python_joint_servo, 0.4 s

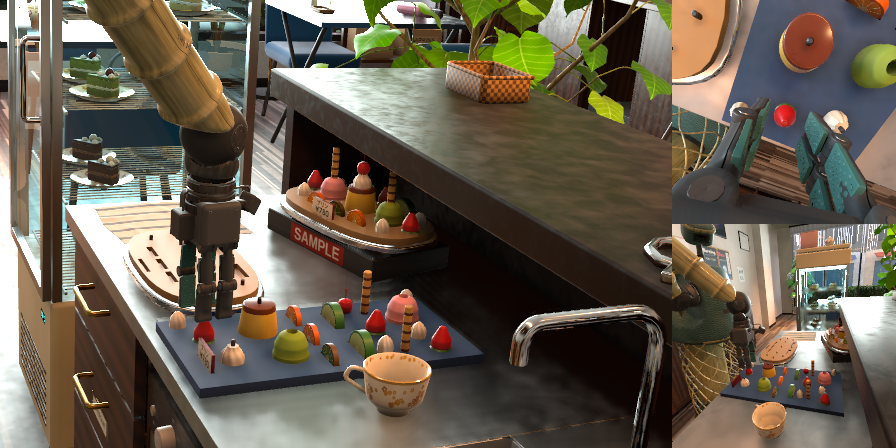R joints 142 38 17 123 -66 -44 28, 606 -294 75, 0 1 -100, 34 -94 -1, 40. Torso joints 582. Base. Camera 466 -1686 657, 21 93 -31, 98 -19 8
arm.servo_j([2.486, 0.662, 0.291, 2.147, -1.145, -0.775, 0.489])
arm.gripper.move(0.040)
torso.move(0.582)
base.move(0.000, 0.000, 0.000)

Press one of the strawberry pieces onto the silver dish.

arm.servo_j([2.446, 0.652, 0.285, 2.144, -1.179, -0.739, 0.513])
torso.move(0.583)
